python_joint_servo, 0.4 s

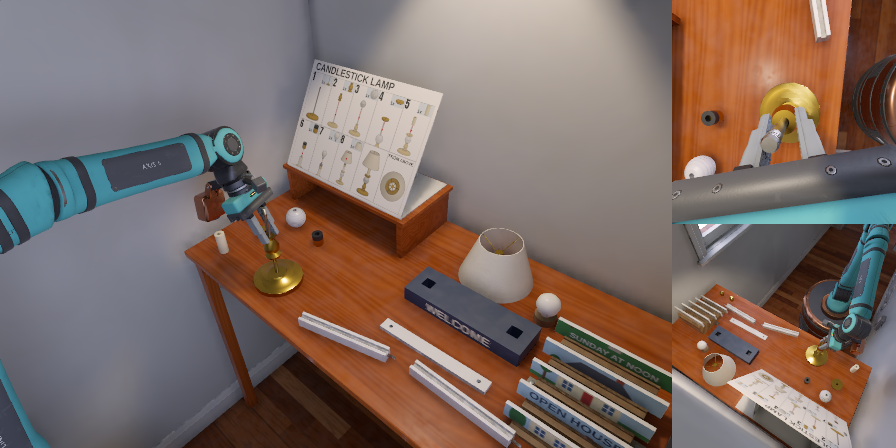R joints -8 4 103 -24 74 -85, 699 1 145, 7 -39 -92, -98 -17 0, 26. Base. Camera 177 -690 816, 58 53 -61, 62 -78 -8
arm.servo_j([-0.140, 0.074, 1.792, -0.423, 1.286, -1.482])
arm.gripper.move(0.026)
base.move(0.000, 0.000, 0.000)

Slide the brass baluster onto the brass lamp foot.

arm.servo_j([-0.139, 0.095, 1.868, -0.435, 1.194, -1.441])
arm.gripper.move(0.000)
